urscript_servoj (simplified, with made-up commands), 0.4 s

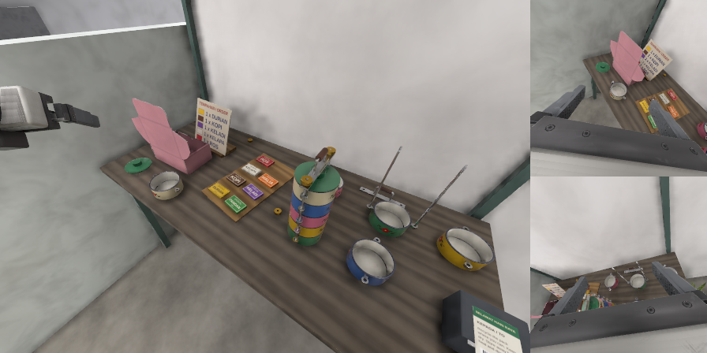R joints 74 134 -27 141 98 -66 -116, 279 -420 556, 80 -32 -50, -50 -82 -27, 110. L joints 40 57 -9 131 -137 98 43, 474 333 434, 81 14 -57, 17 -99 0, 110. Torso joints 482. Base. Head -5 42. Camera 123 -7 601, 74 -6 -67, -9 -100 0
right: servoj([1.2981, 2.3384, -0.4656, 2.4585, 1.7106, -1.1479, -2.0198])
right: rq_move(0)
left: servoj([0.6923, 0.9865, -0.1646, 2.2835, -2.3995, 1.7143, 0.7489])
left: rq_move(0)
set_torso([0.482])
set_base([0.000, 0.000, 0.0000])
set_head([-0.0870, 0.7338])

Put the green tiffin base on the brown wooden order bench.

right: servoj([1.2355, 2.3008, -0.4435, 2.4379, 1.6796, -1.1419, -1.9945])
right: rq_move(93)
left: servoj([0.6944, 0.9844, -0.1687, 2.2805, -2.4023, 1.7136, 0.7484])
set_base([0.000, 0.000, -0.0009])
